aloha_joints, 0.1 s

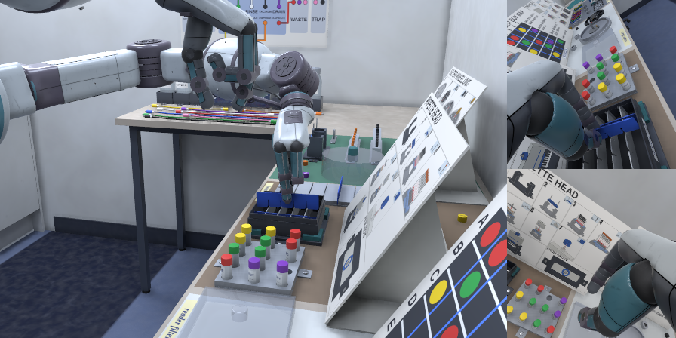R joints 148 21 -80 104 78 -98 82, 687 102 295, 0 0 -100, 100 0 0, 12, tips 22 35 153, 23 81 155, 8 54 93. L joints -40 114 77 94 132 -61 -60, 746 325 77, 6 -12 -99, -22 97 -13, 0, tips 22 -48 152, 25 -64 155, 9 -56 79. Torso joints 281. Camera 906 -564 407, -24 92 -30, 97 25 0
[-0.695, 1.983, 1.340, 1.641, 2.300, -1.073, -1.055, 0.00, 0.022, -0.048, 0.152, 0.025, -0.064, 0.155, 0.009, -0.056, 0.079, 2.587, 0.362, -1.399, 1.820, 1.353, -1.704, 1.423, 0.10, 0.022, 0.035, 0.153, 0.023, 0.081, 0.155, 0.008, 0.054, 0.093, 0.281]

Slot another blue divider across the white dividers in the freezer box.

[-0.704, 2.000, 1.332, 1.615, 2.316, -1.094, -1.052, 0.00, 0.023, -0.057, 0.149, 0.027, -0.055, 0.151, 0.009, -0.055, 0.080, 2.587, 0.362, -1.399, 1.820, 1.353, -1.704, 1.423, 0.10, 0.022, 0.035, 0.153, 0.023, 0.081, 0.155, 0.008, 0.055, 0.093, 0.281]
